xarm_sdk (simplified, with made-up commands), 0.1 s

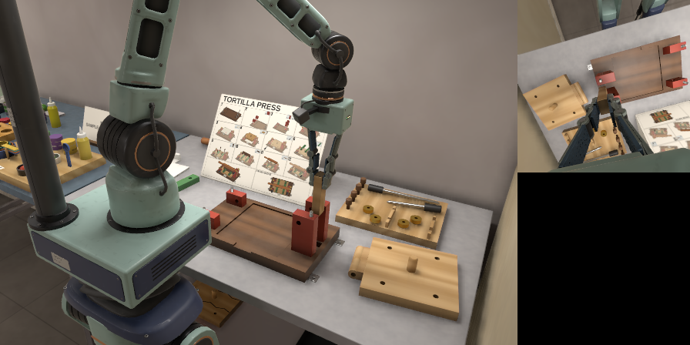R 331 -236 1067, 0 2 -100, -1 100 2, 18. Base. Camera -441 -556 1500, 75 47 -45, 53 -85 0
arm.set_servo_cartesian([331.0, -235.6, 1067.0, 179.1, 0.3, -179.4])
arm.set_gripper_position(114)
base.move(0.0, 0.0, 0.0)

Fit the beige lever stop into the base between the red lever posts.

arm.set_servo_cartesian([330.3, -237.0, 1026.2, 179.4, 0.2, -179.4])
arm.set_gripper_position(8)
base.move(-0.1, -0.1, 0.0)
